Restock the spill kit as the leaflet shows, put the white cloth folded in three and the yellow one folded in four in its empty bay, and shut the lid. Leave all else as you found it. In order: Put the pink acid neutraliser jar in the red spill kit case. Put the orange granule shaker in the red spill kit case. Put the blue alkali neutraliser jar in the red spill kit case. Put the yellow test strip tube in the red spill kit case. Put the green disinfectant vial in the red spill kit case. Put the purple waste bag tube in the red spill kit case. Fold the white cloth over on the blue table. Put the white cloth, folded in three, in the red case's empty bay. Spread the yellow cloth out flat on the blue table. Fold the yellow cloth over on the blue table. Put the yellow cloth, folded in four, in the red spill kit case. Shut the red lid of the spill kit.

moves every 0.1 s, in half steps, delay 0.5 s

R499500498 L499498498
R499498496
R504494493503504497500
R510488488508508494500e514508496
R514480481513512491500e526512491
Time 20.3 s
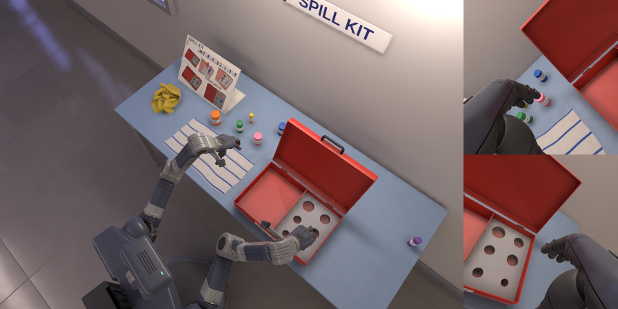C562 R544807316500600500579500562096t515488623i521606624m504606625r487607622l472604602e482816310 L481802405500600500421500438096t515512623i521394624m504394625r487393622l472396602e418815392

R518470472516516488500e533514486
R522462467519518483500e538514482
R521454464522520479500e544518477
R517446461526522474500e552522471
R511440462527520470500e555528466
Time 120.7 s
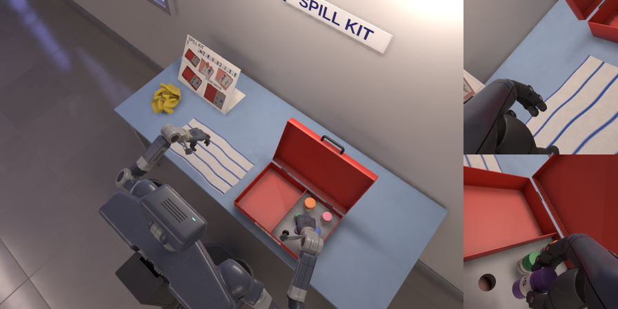C562 R555855338500600500506500600023t515527624i524565625m505565626r490543556l478542551e537829242 L444845440500600500415500447051t515486624i523421625m506421625r490460566l478461560e365829388

hold
hold
hold
R500500500
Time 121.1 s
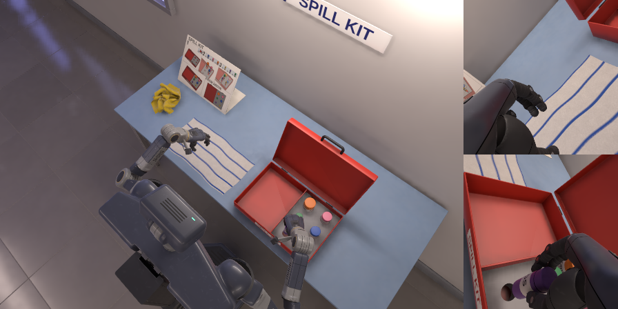C562 R546856339500600500495500600023t515527624i524565625m505565626r490543556l478542551e534831242 L444845440500600500415500447051t515486624i523421625m506421625r490460566l478461560e365829388

hold
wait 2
R499522498504500499500
R496546499507500496500e464524488
R496552499
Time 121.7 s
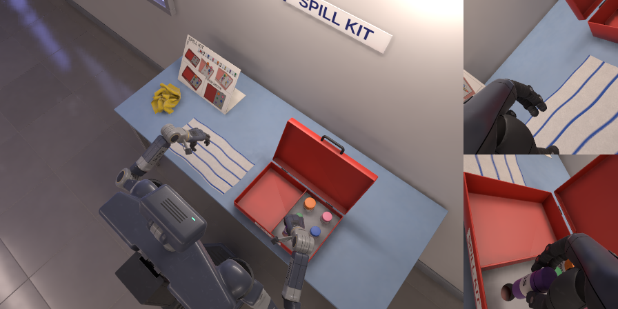C562 R546857339500600500495500600023t515527624i524565625m505565626r490543556l478542551e534832242 L444845440500600500415500447051t515486624i523421625m506421625r490460566l478461560e365829388

R499546498502500499500
R499538498
R499530498
R499528498
R499530498t502528490i497485494m500485493
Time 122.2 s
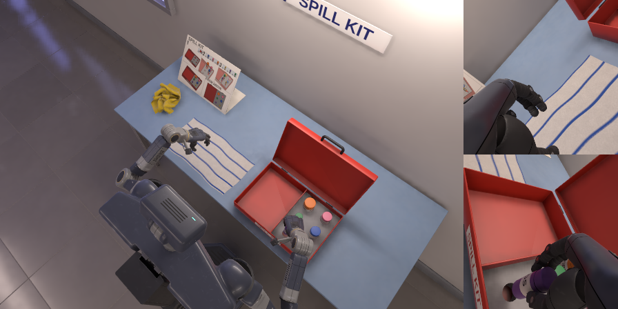C562 R546862339501600502495498600023t515527624i524565625m505565626r490543556l478542551e530834241 L444845440500600500415500447051t515486624i523421625m506421625r490460566l478461560e365829388

R498532499
R499530498
R501518498
hold
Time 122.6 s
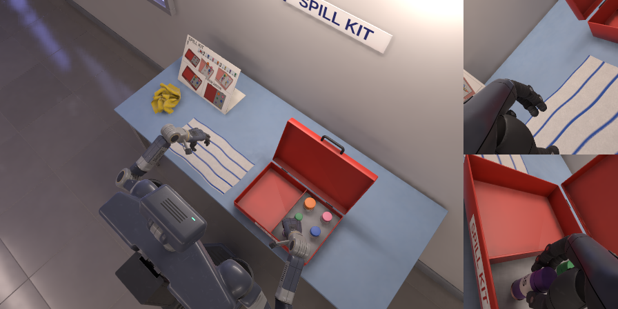C562 R546871339502600503495497600023t515527624i524565625m505565626r490543556l478542551e525838240 L444845440500600500415500447051t515486624i523421625m506421625r490460566l478461560e365829388

hold
Rt502522494i499489497m500489496
Rt501508498i500496499m500496498
Rt500499500i500501500m500501500
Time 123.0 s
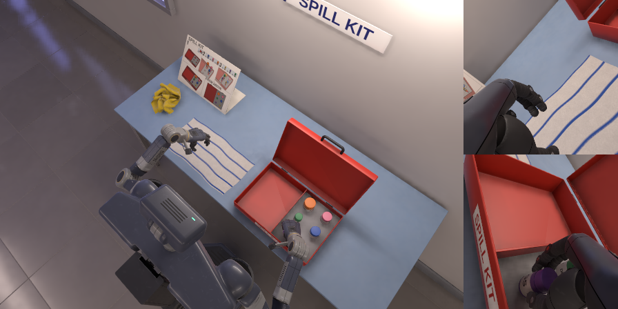C562 R546878339502600503495497600023t514526624i523564625m506565625r490543556l478542551e522840240 L444845440500600500415500447051t515486624i523421625m506421625r490460566l478461560e365829388

Rt500498500i499502500m500502500
Rt500497500i499503500m500503500
Rt500496500i500504500m500504500
Rt500492500i500510500m500509500r500498504l500499504
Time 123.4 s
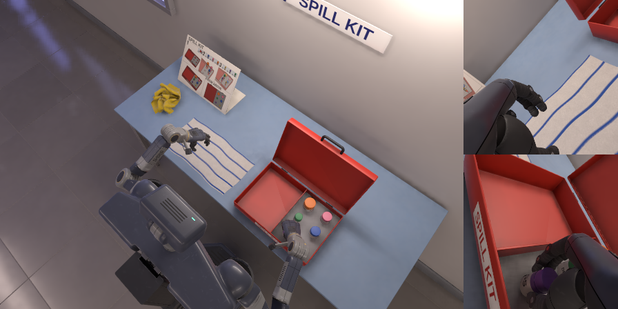C562 R546879339502600503495497600024t514526624i524565625m506565625r490543556l478542551e522840240 L444845440500600500415500447051t515486624i523421625m506421625r490460566l478461560e365829388

Rt501494500r500499504l500499503
Rt501497500i500505500r500498507l501498505
Rr500500504l500500503
Rr500500503l500501503
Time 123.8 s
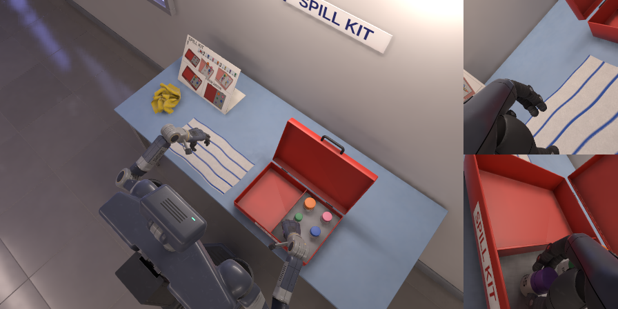C562 R546879339502600503495497600030t514523624i523568625m506569625r490543556l478542551e522840240 L444845440500600500415500447051t515486624i523421625m506421625r490460566l478461560e365829388

Rr500500502l500500502
Rr500500502
hold
Rr500500502l501500501
